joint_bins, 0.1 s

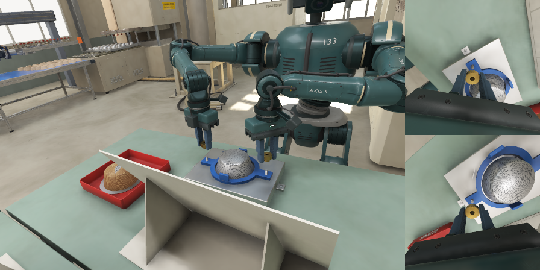R joints 106 48 -110 97 -80 80 -116, 485 -241 106, 0 1 -100, 30 95 1, 29. L joints 82 5 -78 76 80 -98 117, 483 -35 105, 0 -1 -100, 74 -68 0, 28. Torso joints 393. Base. Camera 1037 129 478, -74 -50 -45, -51 85 -11

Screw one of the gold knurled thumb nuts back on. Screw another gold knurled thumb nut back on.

127 128 128 128 127 127 128 0 127 128 128 127 127 129 128 2 128 128 128 128
